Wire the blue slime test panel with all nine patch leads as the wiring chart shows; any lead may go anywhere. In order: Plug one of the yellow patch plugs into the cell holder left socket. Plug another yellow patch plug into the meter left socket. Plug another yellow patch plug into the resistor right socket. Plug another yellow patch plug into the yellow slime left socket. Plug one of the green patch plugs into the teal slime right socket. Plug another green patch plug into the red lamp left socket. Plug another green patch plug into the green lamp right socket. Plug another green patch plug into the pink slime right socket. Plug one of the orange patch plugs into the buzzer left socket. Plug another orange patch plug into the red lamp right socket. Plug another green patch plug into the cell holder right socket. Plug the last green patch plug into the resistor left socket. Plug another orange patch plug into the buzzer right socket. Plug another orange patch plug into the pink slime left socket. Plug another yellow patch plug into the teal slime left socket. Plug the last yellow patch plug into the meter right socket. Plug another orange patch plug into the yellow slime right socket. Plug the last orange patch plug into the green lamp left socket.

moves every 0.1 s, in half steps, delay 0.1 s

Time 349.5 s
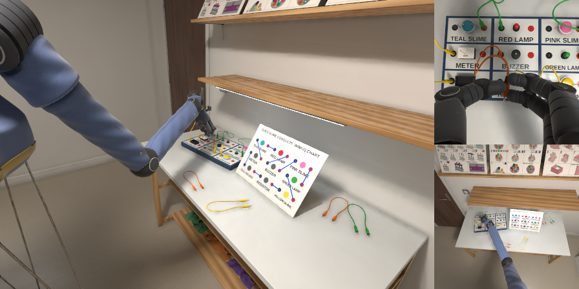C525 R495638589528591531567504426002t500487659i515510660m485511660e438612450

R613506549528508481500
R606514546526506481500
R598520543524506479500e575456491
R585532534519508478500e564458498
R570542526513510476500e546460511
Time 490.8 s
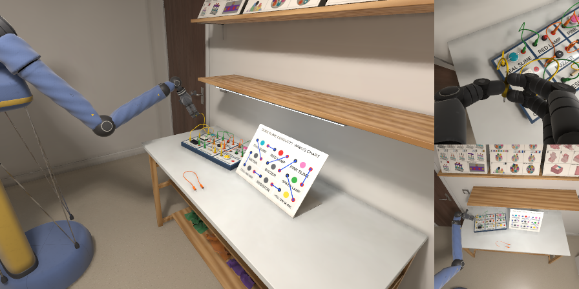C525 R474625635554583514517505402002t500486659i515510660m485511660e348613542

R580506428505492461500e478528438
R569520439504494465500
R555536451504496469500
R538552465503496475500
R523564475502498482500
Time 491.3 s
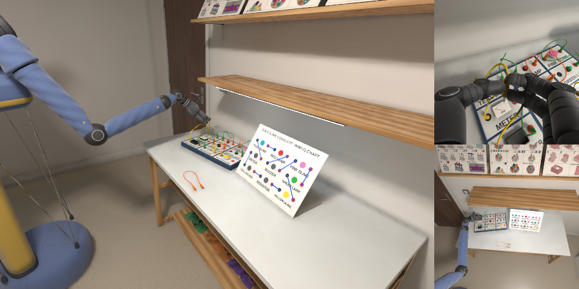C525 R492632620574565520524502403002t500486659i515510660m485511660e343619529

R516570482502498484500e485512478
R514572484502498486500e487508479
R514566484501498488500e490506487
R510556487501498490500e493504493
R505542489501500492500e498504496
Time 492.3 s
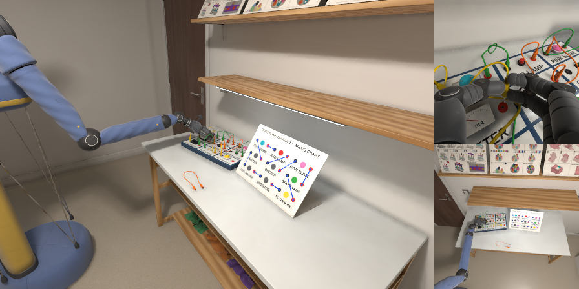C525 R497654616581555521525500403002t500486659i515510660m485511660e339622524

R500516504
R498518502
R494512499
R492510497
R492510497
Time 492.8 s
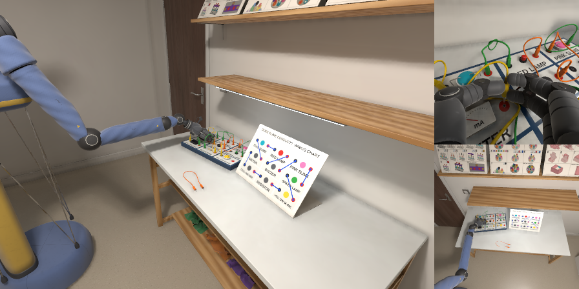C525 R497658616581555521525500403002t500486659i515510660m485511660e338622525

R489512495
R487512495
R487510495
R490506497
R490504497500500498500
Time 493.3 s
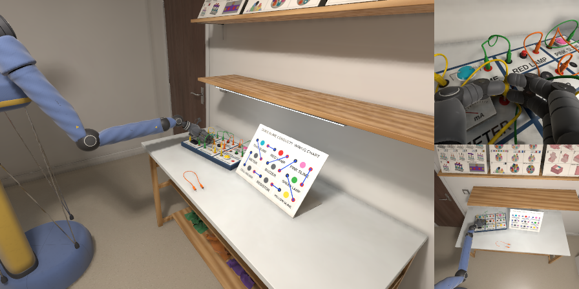C525 R495659616581555521525500403002t500486659i515510660m485511660e337623524

R488500497498500498500
R486498498
R483498496496500500500
R479498496495500505500
R477496495491500511500e510494497
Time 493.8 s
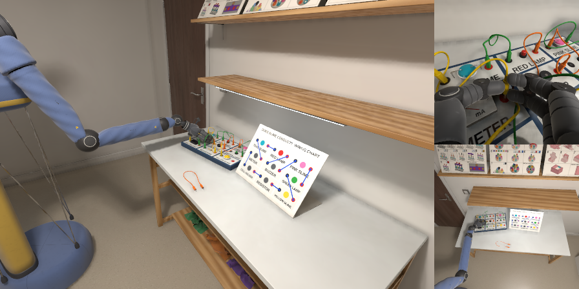C525 R493659616581555519525497403002t500485659i515510659m485511661e336624523

R477498495490500517500
R481498496489502525500
R488498497488502538500
R496494498490502548500
R498492498490502552500t500506497i500496499
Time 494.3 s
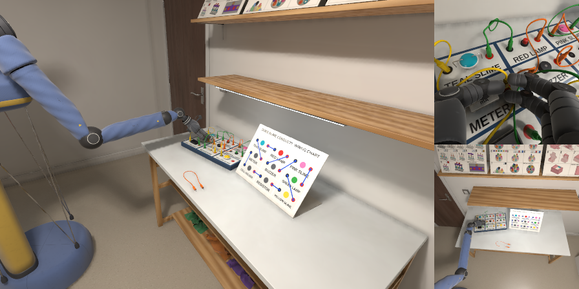C525 R489659615563577513525496403000t500486659i515510659m485506658e342620531

R498494498490502554500t500505497
R500496498490502554500t500506497
R500500500492502549500
R498504498496500531500
R496510497497500512500
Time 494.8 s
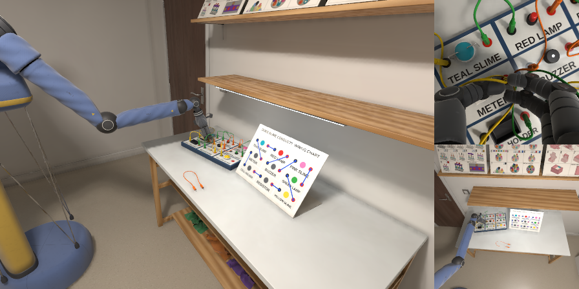C525 R489658615527596507525500403000t500486659i515510658m485506658e355606550

R493514495
R493516495
R498518496
R500518496
R502518498
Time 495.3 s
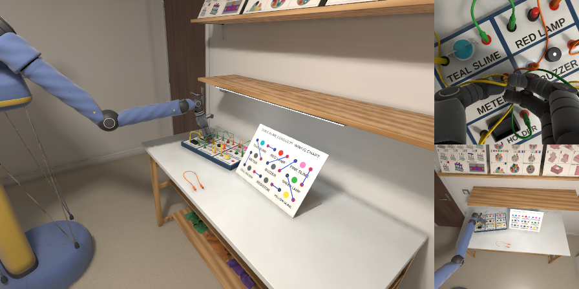C525 R489659614526596507526500403000t500485659i515510657m485506658e355606551

R502514500
R500514500
R496514500
hold
R498516498
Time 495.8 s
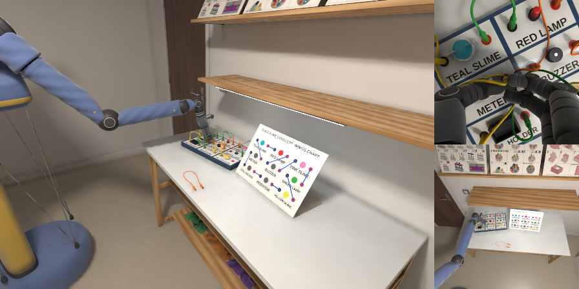C525 R489660615526596507525500403000t500485659i515510657m485506658e355605551

hold
hold
R498510498t500505497i500497502m500501500
R498506498t500500498i500503503m500506501
R498502498t500494499i500509503m500512501
R498500498t500493500i500511504m500513502
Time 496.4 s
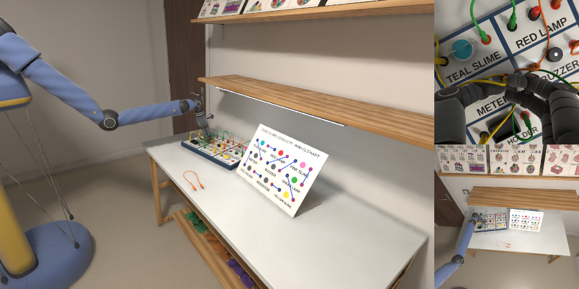C525 R489660614525596507525500403002t500485659i515509656m485509659e355605551

R498496498t500492501i500513505m500510501
R496494498t500496501i500513506
R494488497t500499500i500507502
R487480495i500501500
R479470492i500498499
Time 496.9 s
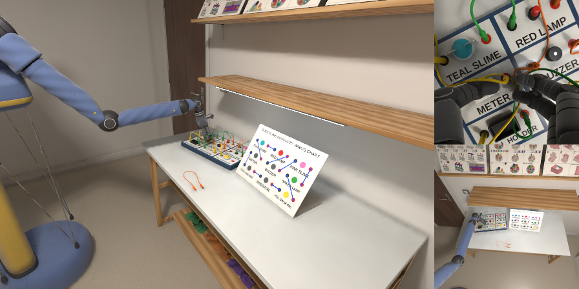C525 R488658614525597507525500403022t500477659i515523661m485521660e354607550

R471456491500500500500
R464436482498498500500
R460422469494494501500
R460412448488488501500
R462410432482482502500
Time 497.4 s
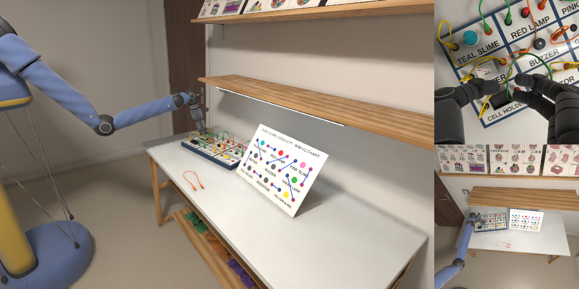C525 R479642607526597504530496405021t500478659i515521660m485521660e350612543

R465422413480476502500
R474436398478468503500
R482456387480460502500e493512461
R488472381482456502500e484516468
R493488374482452504500e478520470
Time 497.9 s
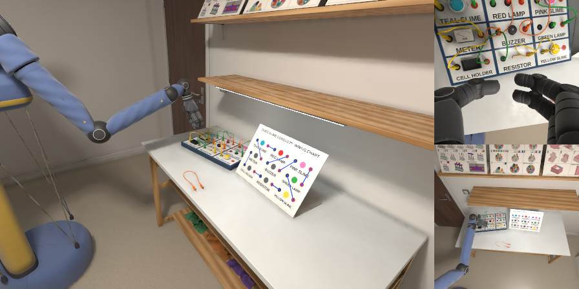C525 R472628580526597495558481421021t500478659i515521660m485521660e347616530

R496498369484448502500e477520473
R498504367484446502500e473518479
R498502367484446502500
R498502367484446500500
R498504367484446500500
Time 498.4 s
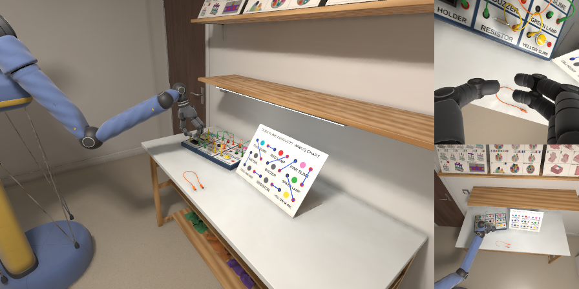C525 R472628548527596496586474456021t500478659i515521660m485521660e341621526

R498504367484446500500
R498502367484448500500
R499506373484450502500
R502514383484454504500
R506526401489460509500
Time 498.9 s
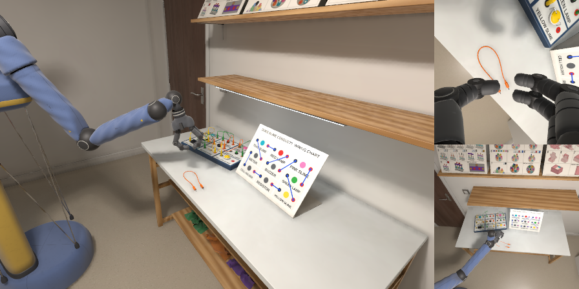C525 R472632511528596497596473508021t500478659i515521660m485521660e338622524

R510536414491468513500
R514546430494474517500
R515556442496480519500
R516558448498482520500
R514558450498482520500
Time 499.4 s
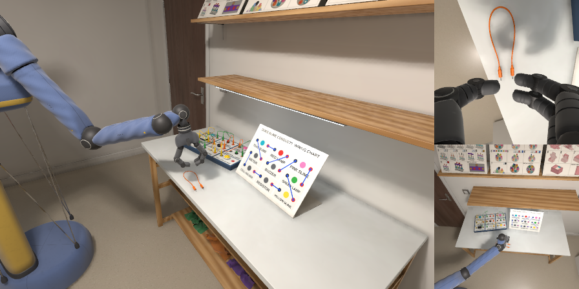C525 R475645494514599498594487531021t500478659i515521660m485521660e346618520

R515550456500484518500
R512544462500488514500
R507530473501490510500
R502516484501494506500
R499502492
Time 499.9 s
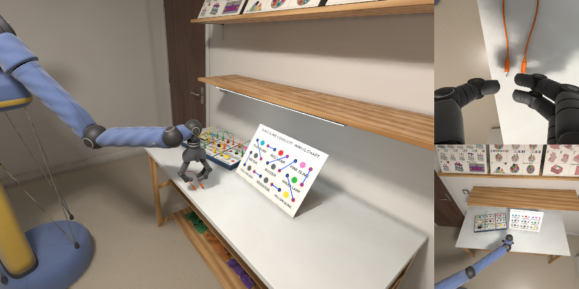C525 R478657484499600500591500542021t500478659i515521660m485521660e356611509

hold
hold
R498498500
R498500502
R493512511
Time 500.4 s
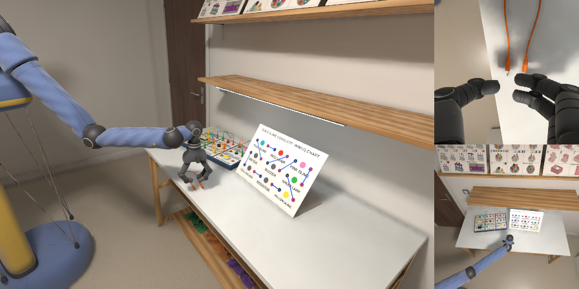C525 R478658484500600500591501542021t500478659i515521660m485521660e356611509

R486528522500498500500
R481542528
R481546528500498498500
R486538518
R493526507
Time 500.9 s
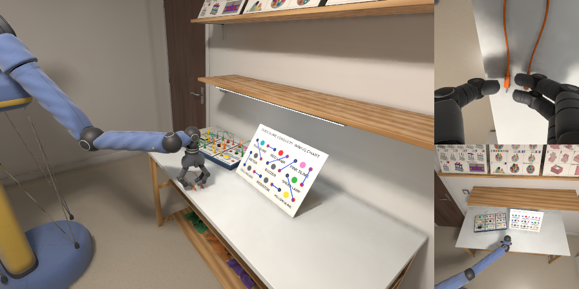C525 R475669490500600499590500544021t500478659i515521660m485521660e350615508

R496514498
R492506497
R485500494
R477498491
R472500487
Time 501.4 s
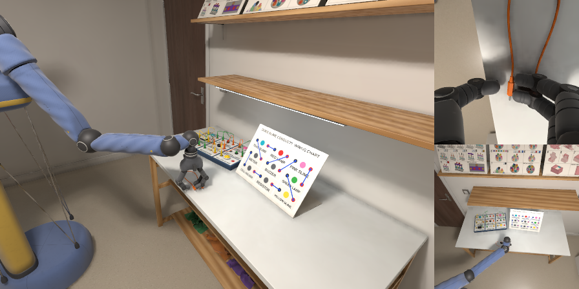C525 R473672489500600500590500544021t500478659i515521660m485521660e348617508

R475502489
R483506494
R494506497
R498504498
hold
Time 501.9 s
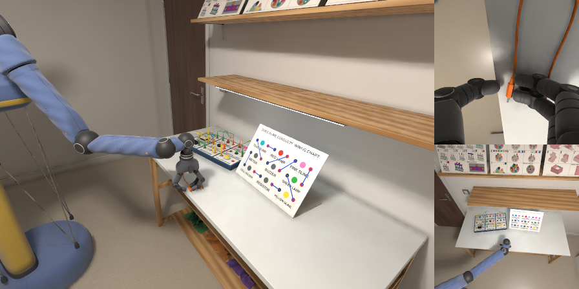C525 R469673487500600500590500543021t500478658i515521660m485521660e345619508

hold
Rt500504500i500496500m500495500
R496498500
Rt500504500i500496500
Rt500503500i500496500m500495500
Rt500503500i500496500m500496500
Ri500496501m500496501
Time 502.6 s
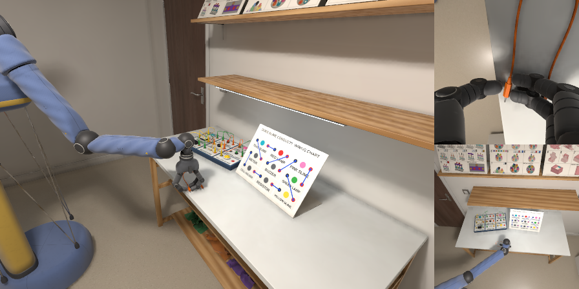C525 R469673487500600500590500543011t500482658i515516659m485515660e345619508

Rt500503501i500496501m500496501
Rt500504500i500496500m500495500
Rt500499500i500495500m500495500
Rt500500499i500499499m500499499
Rt500503498i500497498m500497498
R496498498
Ri500498499
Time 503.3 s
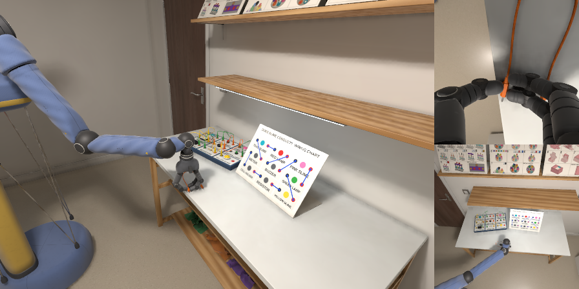C525 R469673487500600500590500543004t500484658i515511660m485511660e345619508

hold
hold
R498490500
R498482500
R503468506502504498500
R510456513501510494500
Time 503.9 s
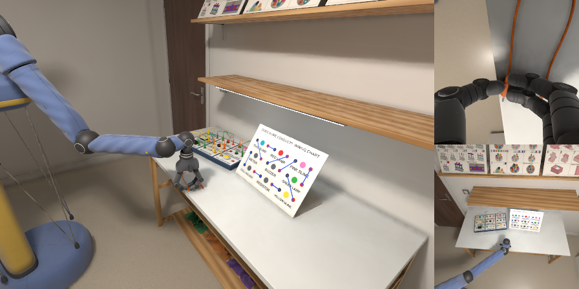C525 R469670488501600500590499543003t500485658i515511659m485510660e345619510

R523442527503520488500t500504498i500497499m500497499
R537434544504530481500
R552428560507540475500t500505498m500496499
R561428571513548470500m500496498
R568434578518552468500i500497499
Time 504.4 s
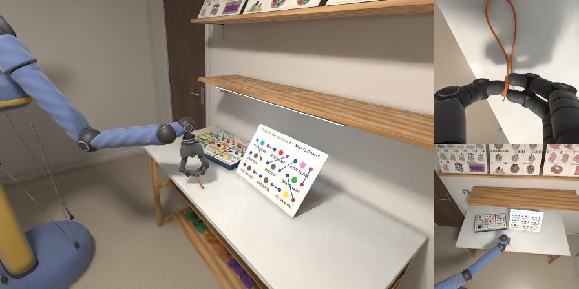C525 R480655498516599502597484518002t500486658i515511660m485510660e345619514

R570446582524552465500
R573460586530552464500
R575474590538550465500
R580486593544546466500
R580498595549542468500e501492574
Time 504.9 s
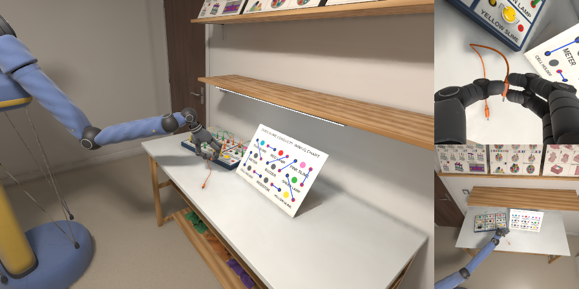C525 R504644524549586514582460459002t500486659i515510660m485510660e345619525

R580502595551540470500e505484590
R577506589553538471500e513472605
R574514576556530479500
R567526558557520487500
R557532539552512496500
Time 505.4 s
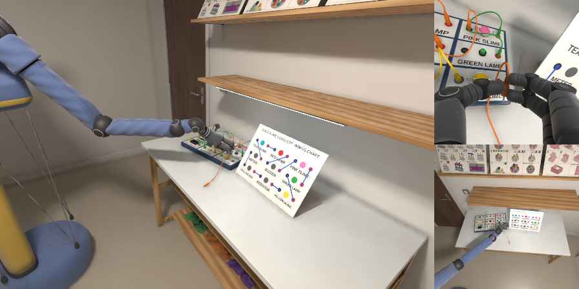C525 R526648545570563533557477421002t500486659i515510660m485510660e352608550

R545534523545504503500
R529526511533500504500
R517514506521498504500
R504504503510498501500
hold
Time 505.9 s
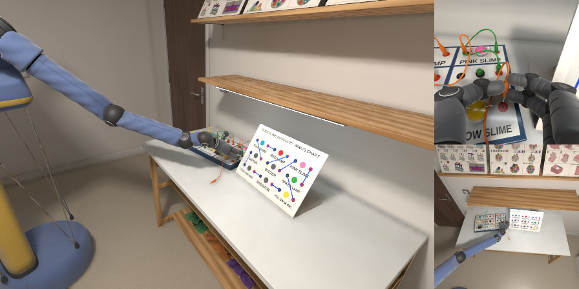C525 R534654550569554548557500418002t500486659i515510660m485510660e364598551

R496496500500500500500
hold
hold
R498490498
R496480498
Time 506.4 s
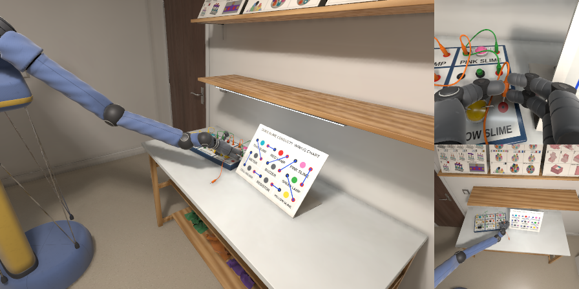C525 R534654550569555548557500418002t500486659i515510660m485510660e364598551

R494464497496498500500
R489452489492496503500
R479440472485492506500
R468438453475488509500
R455444431463480514500
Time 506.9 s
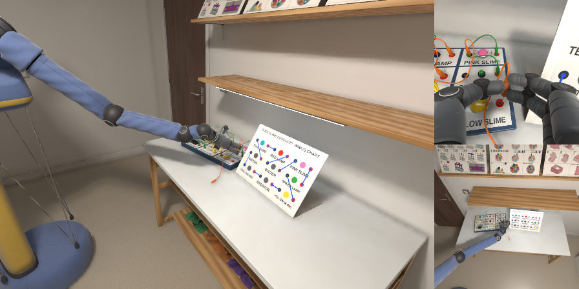C525 R530642544564563544561493421002t500486659i515510660m485510660e362599551

R445456412456474519500
R438472399452470522500
R435484395453466526500
R433492391455464528500
R433494393459462529500
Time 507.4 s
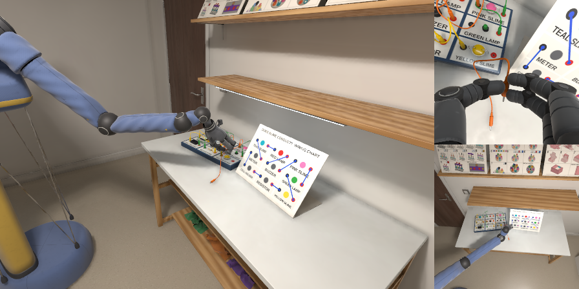C525 R515637521542586528580479444002t500486659i515510660m485510660e363604534

R438504401463464531500
R445512412469466530500
R453530425477472525500
R463544440482478520500
R470560453486484516500
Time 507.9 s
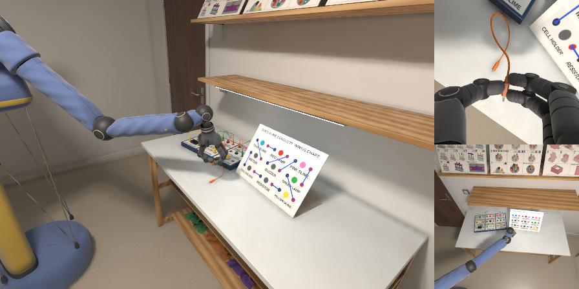C525 R500642497515598510596488475002t500486659i515510660m485510660e366603515

R475564461489488511500
R476568467491488511500
R476566469493488511500
R478560470493490509500
R483550474495492507500
